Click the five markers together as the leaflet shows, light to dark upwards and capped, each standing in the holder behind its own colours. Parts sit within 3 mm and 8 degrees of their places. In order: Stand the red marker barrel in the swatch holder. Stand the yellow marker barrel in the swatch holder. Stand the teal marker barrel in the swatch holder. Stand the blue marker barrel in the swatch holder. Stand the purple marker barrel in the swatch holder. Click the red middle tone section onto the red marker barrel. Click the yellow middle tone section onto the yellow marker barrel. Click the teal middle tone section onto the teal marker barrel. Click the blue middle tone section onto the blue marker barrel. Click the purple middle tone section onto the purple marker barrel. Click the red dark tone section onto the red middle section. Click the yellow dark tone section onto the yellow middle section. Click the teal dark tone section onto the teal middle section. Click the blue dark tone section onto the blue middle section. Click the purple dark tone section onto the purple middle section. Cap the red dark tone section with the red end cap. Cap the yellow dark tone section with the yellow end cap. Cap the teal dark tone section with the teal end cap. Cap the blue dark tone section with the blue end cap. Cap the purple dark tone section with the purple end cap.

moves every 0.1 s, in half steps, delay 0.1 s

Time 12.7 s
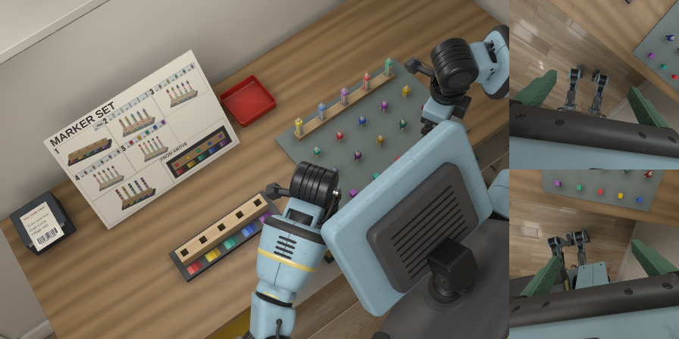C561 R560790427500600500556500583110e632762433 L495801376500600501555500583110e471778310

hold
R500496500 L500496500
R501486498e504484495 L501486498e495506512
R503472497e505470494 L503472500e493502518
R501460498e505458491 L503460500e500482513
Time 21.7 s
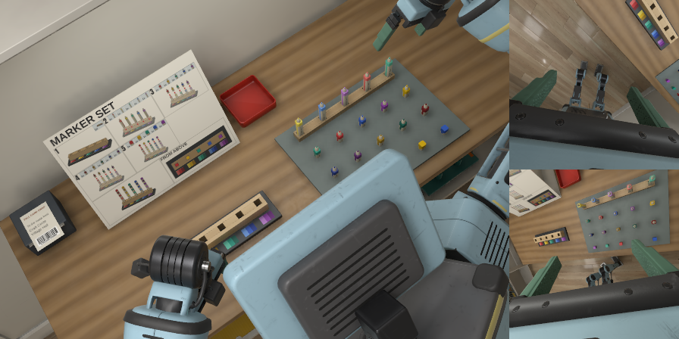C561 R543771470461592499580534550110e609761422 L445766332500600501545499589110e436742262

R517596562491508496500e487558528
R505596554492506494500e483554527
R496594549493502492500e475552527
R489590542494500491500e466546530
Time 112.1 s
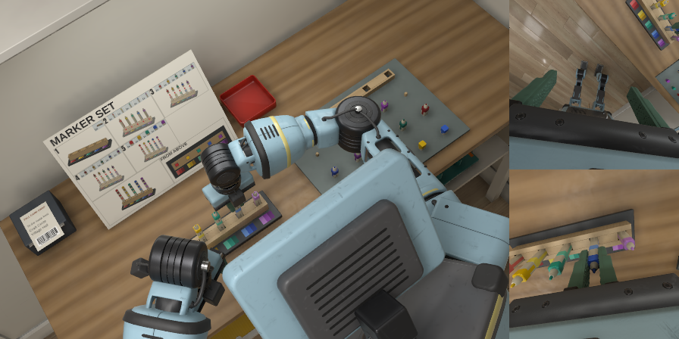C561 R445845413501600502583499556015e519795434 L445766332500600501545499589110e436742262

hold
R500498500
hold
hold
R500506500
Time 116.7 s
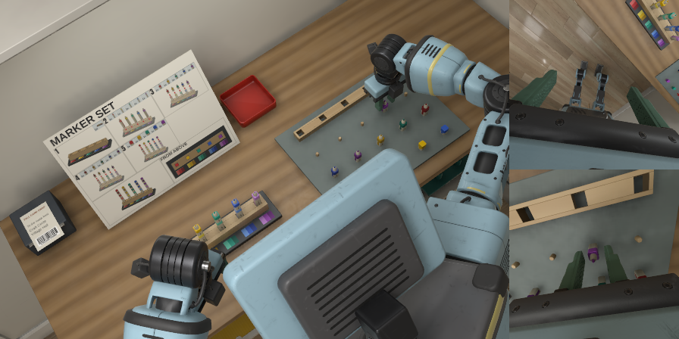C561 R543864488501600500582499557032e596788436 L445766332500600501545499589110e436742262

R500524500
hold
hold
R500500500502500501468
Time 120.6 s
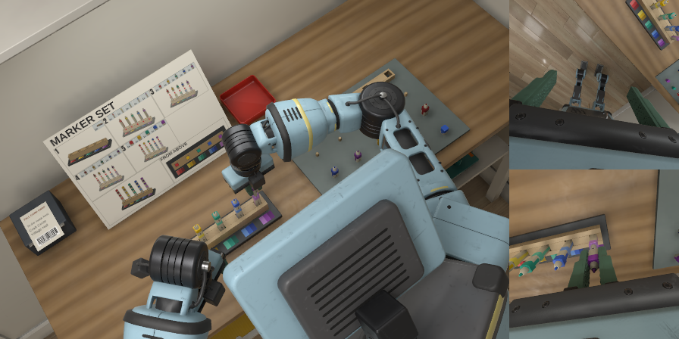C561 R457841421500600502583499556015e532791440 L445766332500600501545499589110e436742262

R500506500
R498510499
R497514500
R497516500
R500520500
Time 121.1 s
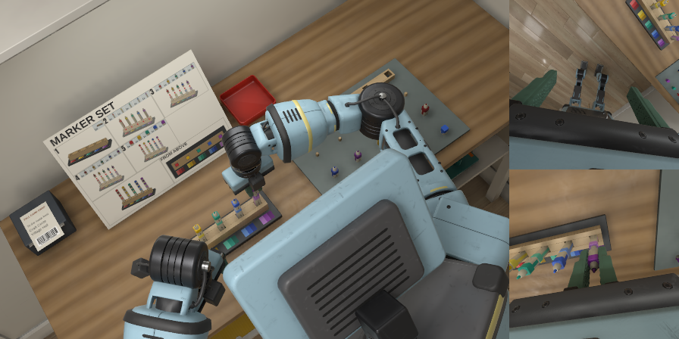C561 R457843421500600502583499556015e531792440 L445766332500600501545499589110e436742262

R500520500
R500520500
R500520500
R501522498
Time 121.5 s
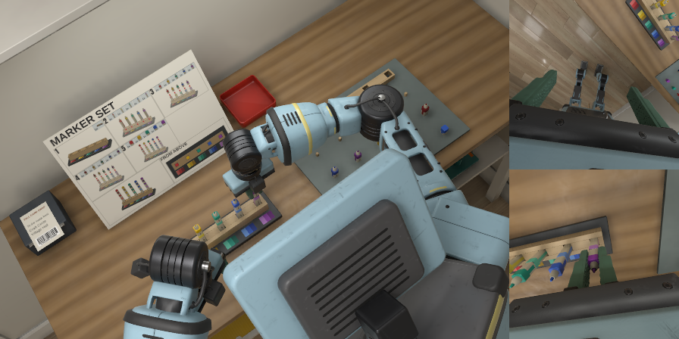C561 R456846421500600502583499556015e532794440 L445766332500600501545499589110e436742262

R502518501
R502504501
R502490501
R500488500
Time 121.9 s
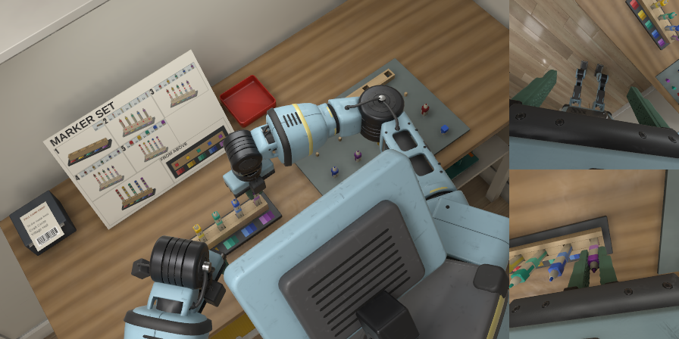C561 R457846421500600502583499556015e532794440 L445766332500600501545499589110e436742262

hold
hold
R500498500
hold
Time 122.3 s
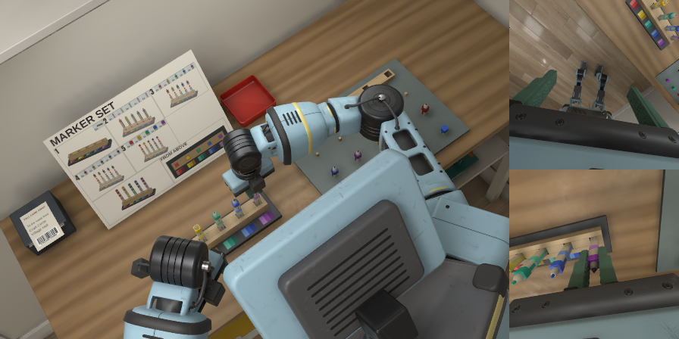C561 R457845421500600502583499556015e531794440 L445766332500600501545499589110e436742262

hold
R500506500
R500512500500500500517
hold
hold
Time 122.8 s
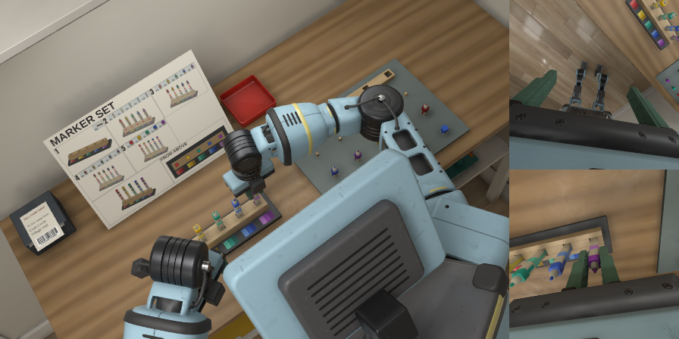C561 R457846421500600502583499556026e532794440 L445766332500600501545499589110e436742262

hold
R500496500
R500476500
R503452502
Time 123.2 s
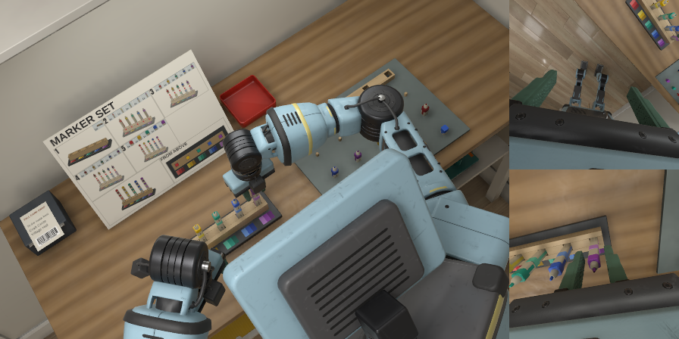C561 R457845421500600502583499556032e532794440 L445766332500600501545499589110e436742262

R520432510e517466507
R542426524
R566446539
R582476548
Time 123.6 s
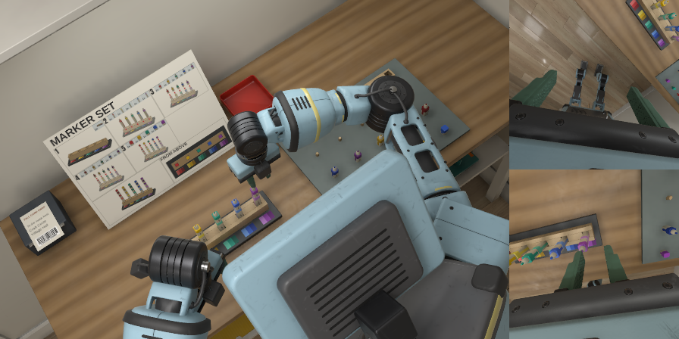C561 R463831424500600502583499556032e536788441 L445766332500600501545499589110e436742262

R591498552
R592510553
R592516553
R591518552
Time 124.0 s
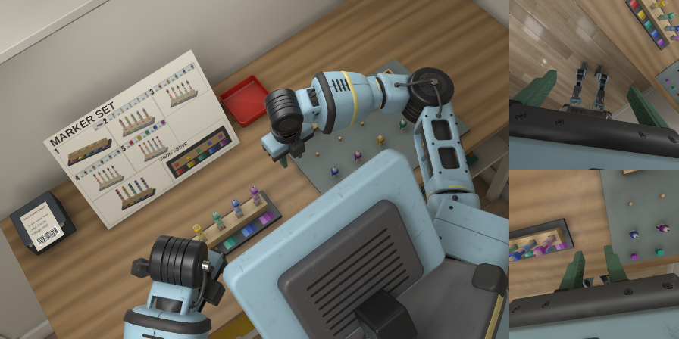C561 R485831437500600501583499556032e562789445 L445766332500600501545499589110e436742262

R591518552
R589518551
R589520551
R589520551
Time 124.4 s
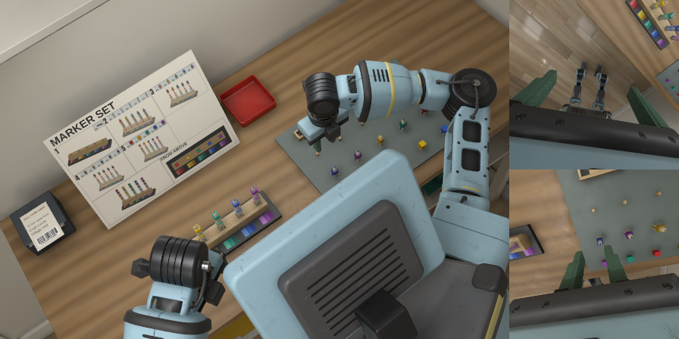C561 R503835447500600501583499556032e578789443 L445766332500600501545499589110e436742262

R591520552
R591520552
R591520552
R591520552e564496467
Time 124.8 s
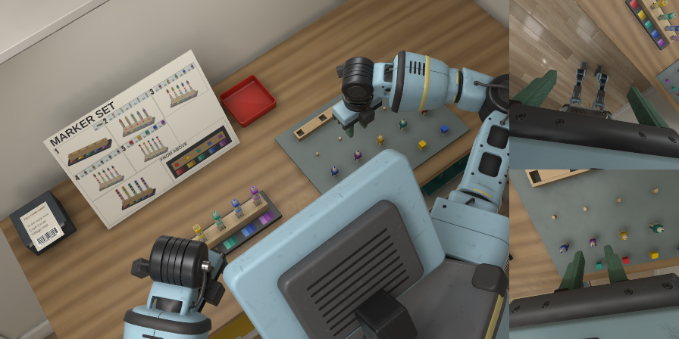C561 R523839458500600501583499556032e596788436 L445766332500600501545499589110e436742262

R588518552e557502467
R590518554
R591520552
R591522552
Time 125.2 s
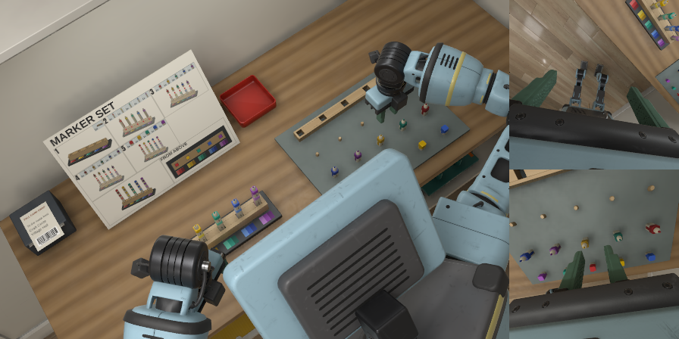C561 R546844470501600500582499557032e610787427 L445766332500600501545499589110e436742262

R588522552
R585524550
R574526542e519506484
R560526534
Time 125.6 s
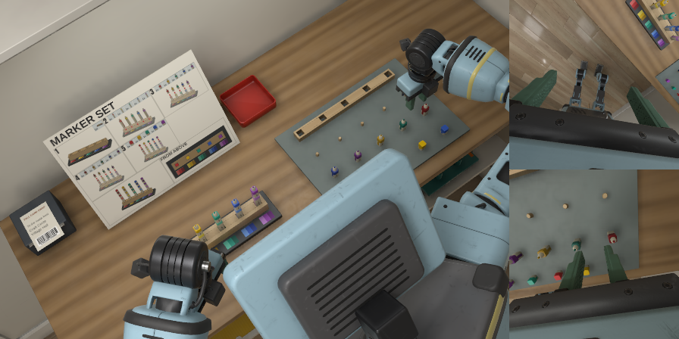C561 R563849480501600500583499557032e615786424 L445766332500600501545499589110e436742262

R533526519
R512528507
R500516503
hold
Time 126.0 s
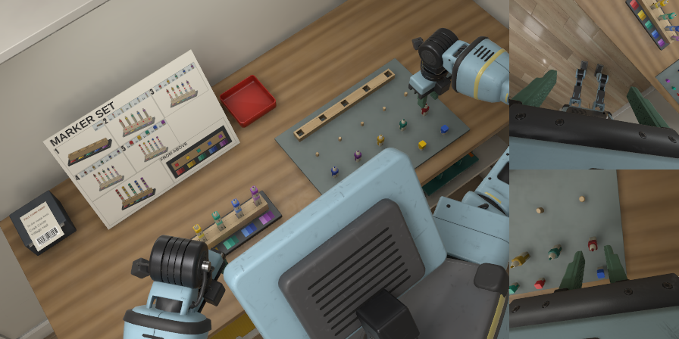C561 R569854483501600500582499557032e616787423 L445766332500600501545499589110e436741262

hold
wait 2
R498522499
R498544499
R499548502
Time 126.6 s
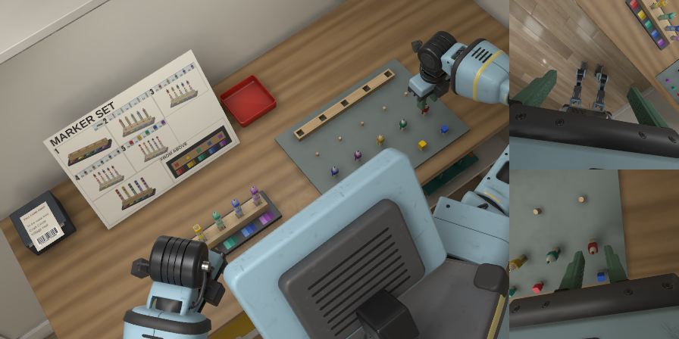C561 R569858483501600500582499557032e616787423 L445766332500600501545499589110e436741262

R499542502
R498532499
R500522500
R500512500
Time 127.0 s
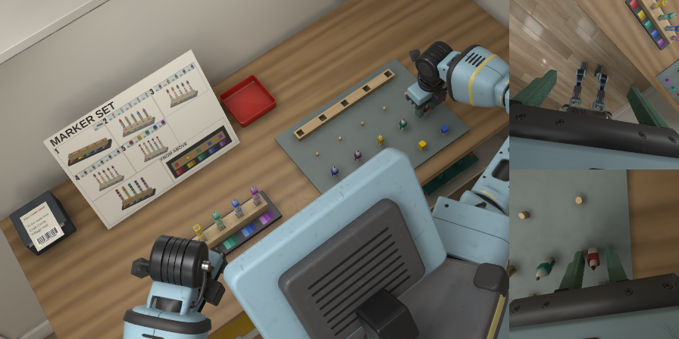C561 R569866483501600500582499557032e614787425 L445766332500600501545499589110e436741262

hold
hold
R502498501500500500468
hold
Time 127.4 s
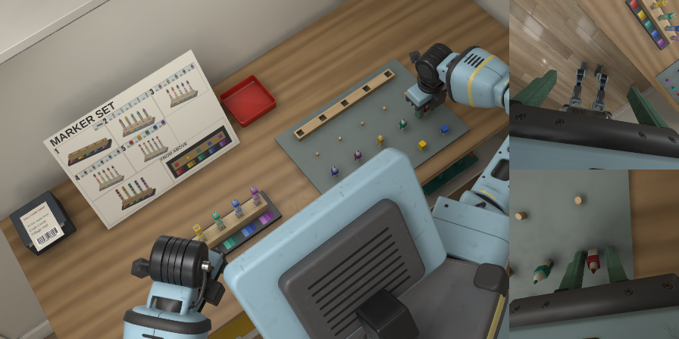C561 R569867483501600500582499557032e613787425 L445766332500600501545499589110e436741262

hold
R500500500
hold
hold
R500474500
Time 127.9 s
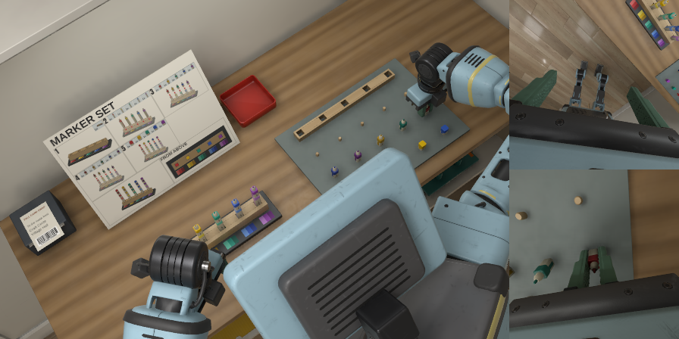C561 R569867483501600500582499557015e613787425 L445766332500600501545499589110e436741262

R495448496e514502488
R479430485
R457424474500500500500
R437434461
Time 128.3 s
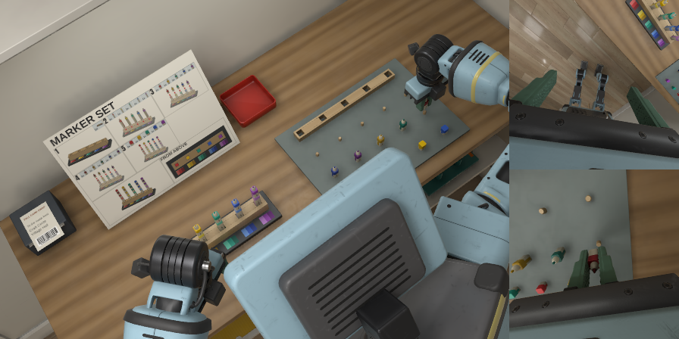C561 R566855481501600501582499557015e615787423 L446766332500600501545500589110e436741262

R423448453
R415462447
R411470445e471510523
R411476445
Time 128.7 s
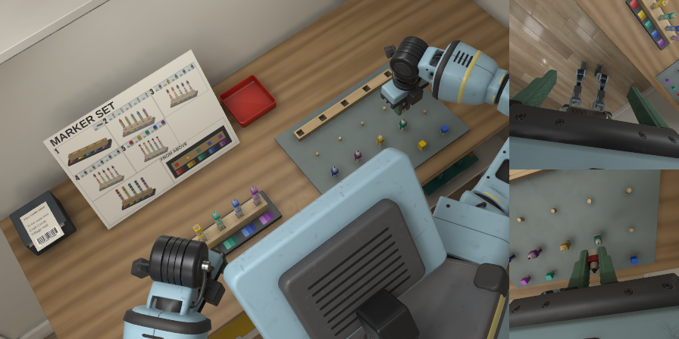C561 R548844471501600501583498556015e613786426 L445766332500600501545500589110e436741262

R410480446
R410482446
R410482446
R411480445
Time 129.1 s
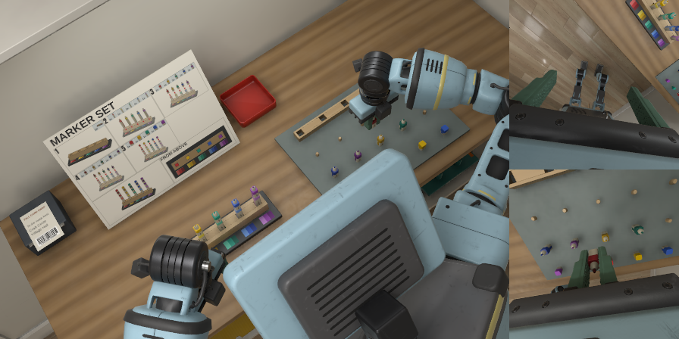C561 R528840459501600501583498556015e603787432 L445766332500600501545500589110e436742262

R410480444
R409482445
R409482445
R410480446
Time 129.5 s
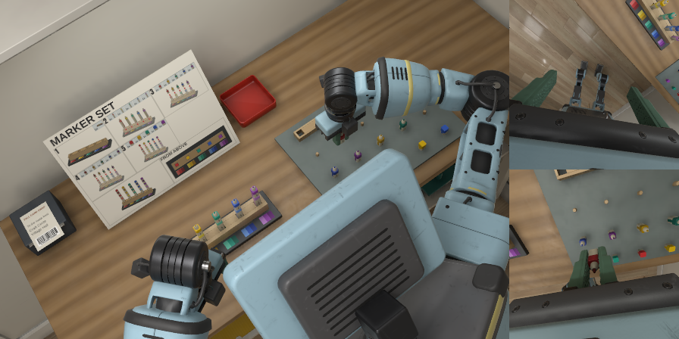C561 R508835448501600502583499556015e587788440 L445766332500600501545500589110e436742262

R411480445e404496519
R411482445e406494513
R410480446e401494507
R410482446e403496500
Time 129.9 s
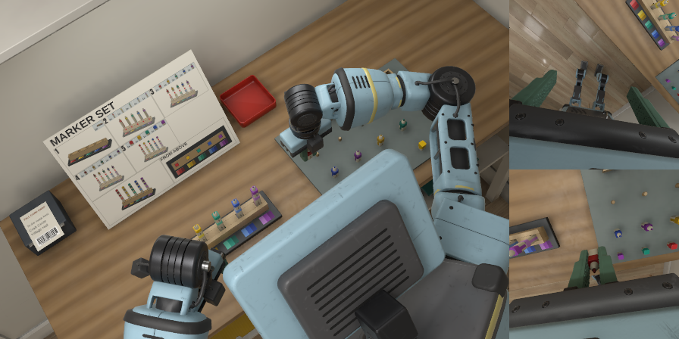C561 R488831436501600502583498556015e567788444 L445766332500600501545500589110e436742262

R410480446e399488493
R411482445
R410480444
R410482446
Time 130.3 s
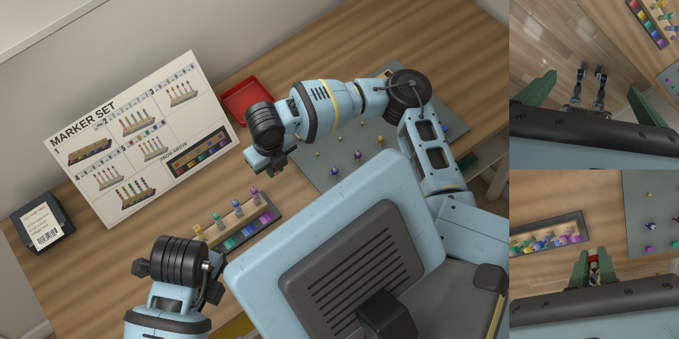C561 R466826422501600502583498556015e539786442 L445766332500600501545500589110e436742262

R410480446
R409480445
R409480445e407480451
R411482445e413480446
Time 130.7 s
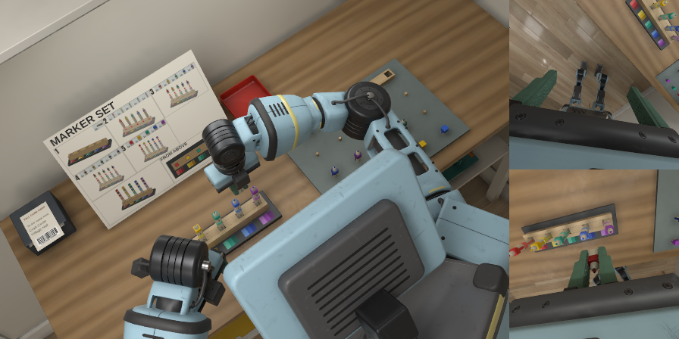C561 R448823412501600502583498556015e523784436 L445766332500600501545500589110e436741262

R411482445e416480438
R409486445499498502500
R407496444
R410512446
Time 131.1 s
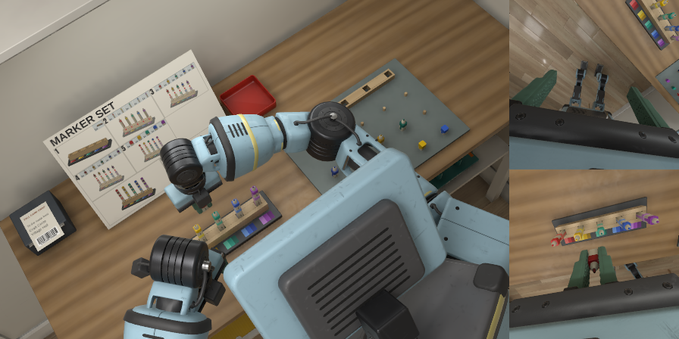C561 R426819399501600501582499557015e499780418 L445766332500600501545500589110e436741262

R417524451
R439542465
R463554480
R483550493
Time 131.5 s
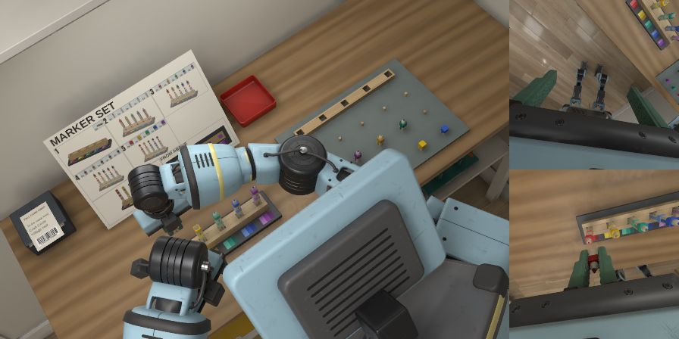C561 R413826391501600502582498557015e489781405 L445766332500600501545499589110e436741262

R496536499
R500520500
R500506500500502500500
hold
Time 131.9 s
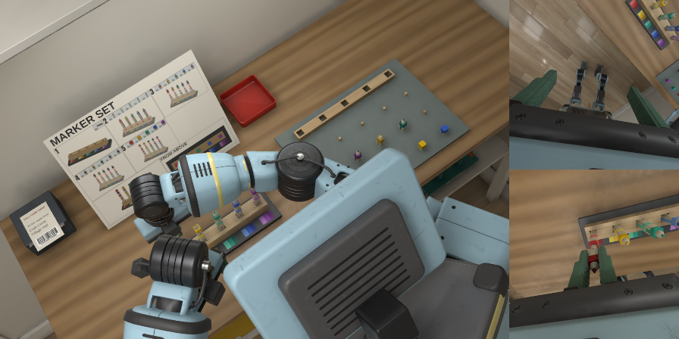C561 R411832390500600502583499556015e487786403 L445766332500600501545499589110e436741262

hold
hold
R500506500
R500510497
R500516497
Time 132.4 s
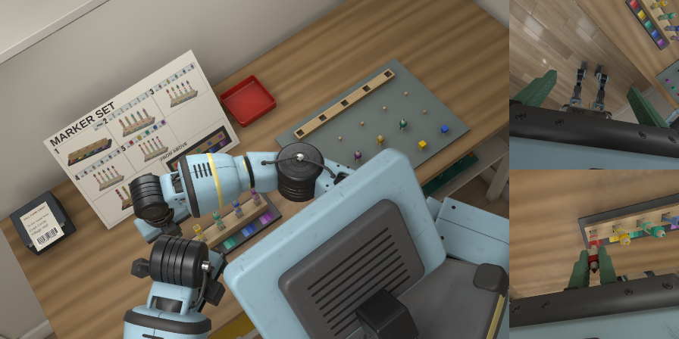C561 R411833390500600502583499556015e487786403 L445766332500600501545499589110e436741262

R500518500
R500518500
R500518500
R500520500
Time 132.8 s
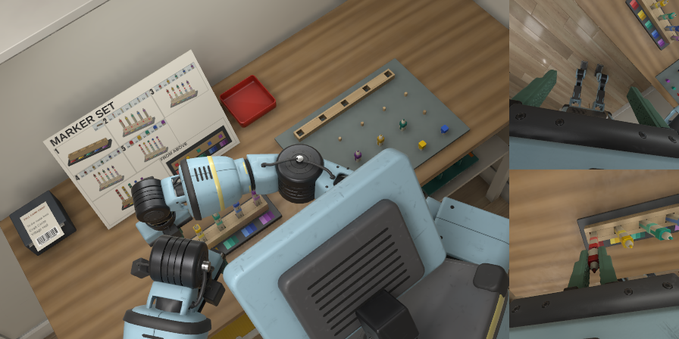C561 R411837390500600502583499556015e487788403 L445766332500600501545499589110e436741262

R500522500e500504503
R500520500
R500516503
R499502502
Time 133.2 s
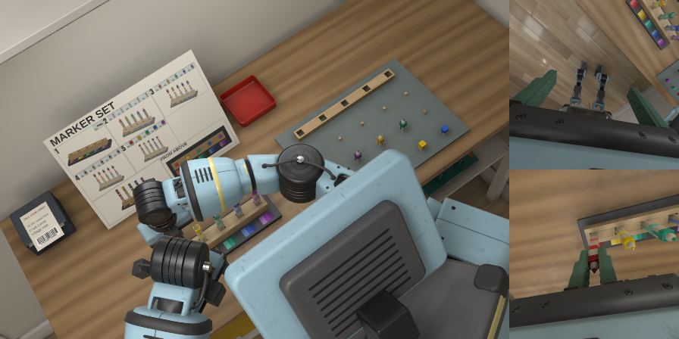C561 R411838390499600502583499556015e487788403 L446766332500600501545499589110e436742262

R500488500
R500486500
hold
hold
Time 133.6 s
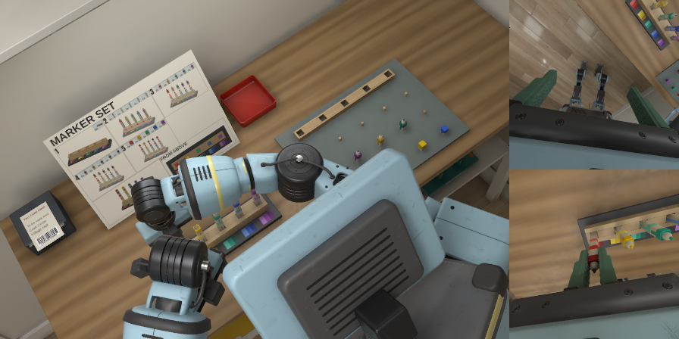C561 R411836390500600502583499556015e487787403 L445766332500600501545499589110e436742262

hold
R500506500
R500510500500500500517
R500508500
hold
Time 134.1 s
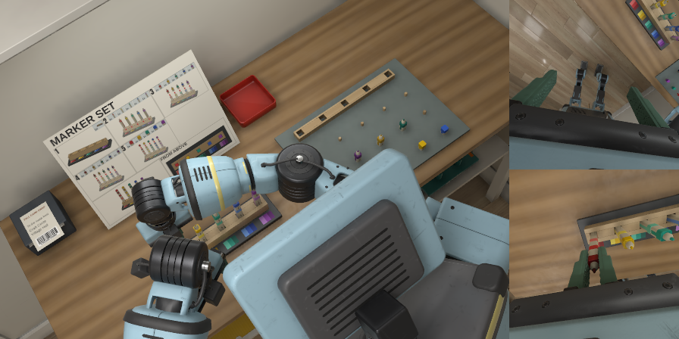C561 R411837390500600502583499556020e487788403 L445766332500600501545499589110e436742262

hold
R500496500
R500476500
R503450500
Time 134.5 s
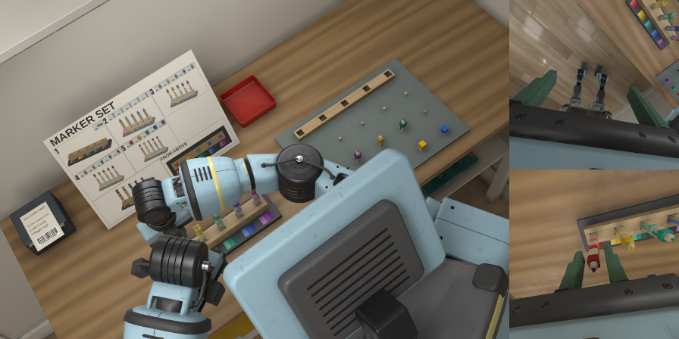C561 R411837390500600502583499556032e487787403 L445766332500600501545499589110e436742262

R514426505
R530418517
R557434534e541468560
R577464547e560486581
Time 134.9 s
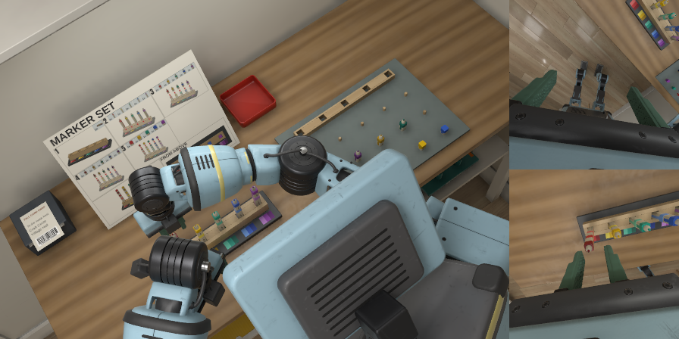C561 R414823391500600502583499556032e489781406 L445766332500600501545499589110e436742262

R587490554e575504587
R591504555e577510581
R592516553e586514576
R591524552
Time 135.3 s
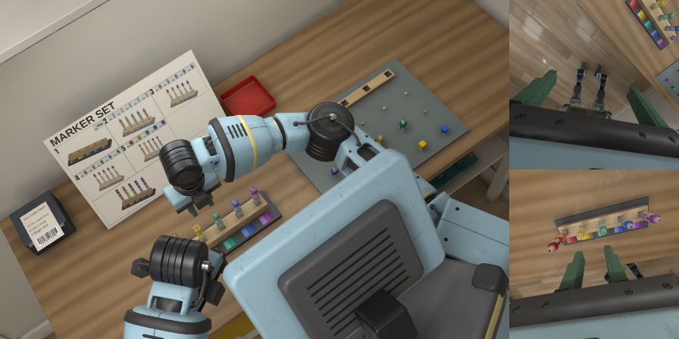C561 R432819402499600502583499556032e505780424 L445766332500600501545499589110e436742262

R591526552
R591528552
R590524554
R590526554
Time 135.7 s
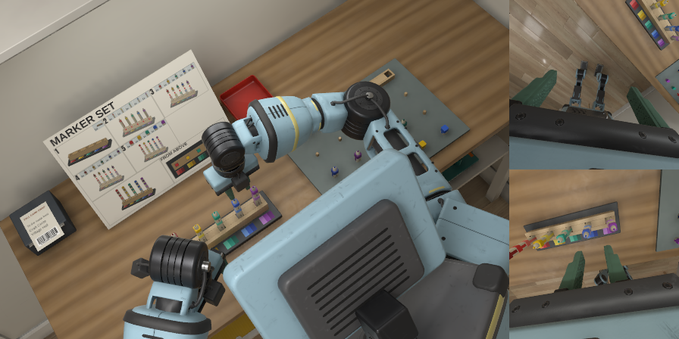C561 R455824415500600502583499556032e530786439 L445766332500600501545499589110e436742262

R588526552
R589526551
R589526551e601506517
R588524552e597502510
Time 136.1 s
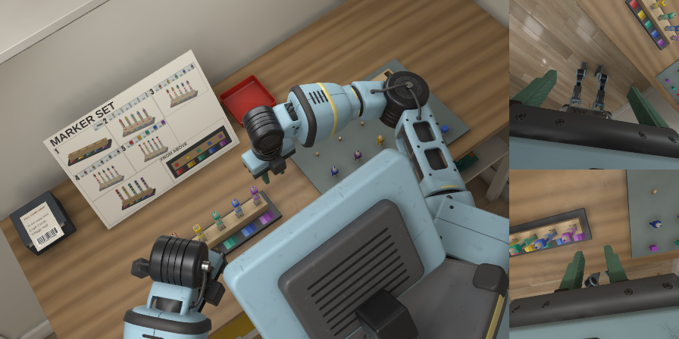C561 R472829425500600501583499556032e546788444 L445766332500600501545499589110e436742262

R588522552e598504502
R590524554
R588526552
R588524552
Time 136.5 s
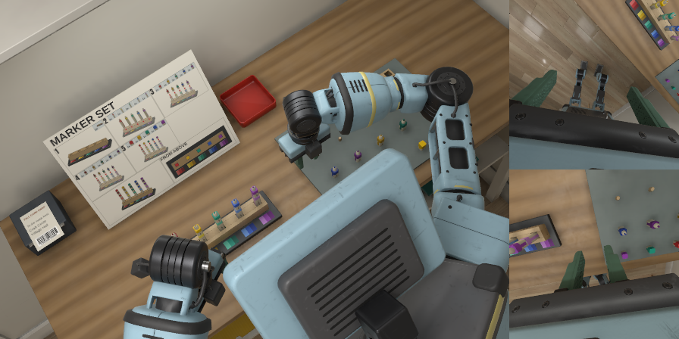C561 R495835437500600501583499556032e574789443 L445766332500600501545499589110e436742262

R588524550
R588524550
R588524552
R588526552
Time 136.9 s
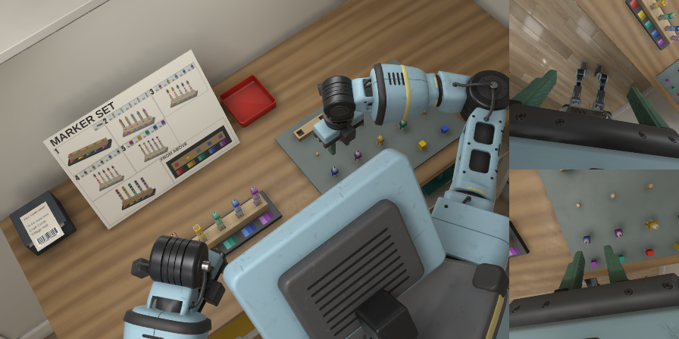C561 R512840447500600501583499556032e589789439 L445766332500600501545499589110e436742262

R585530550e565496469
R580532549e558498468
R566534541
R552536531501500498500
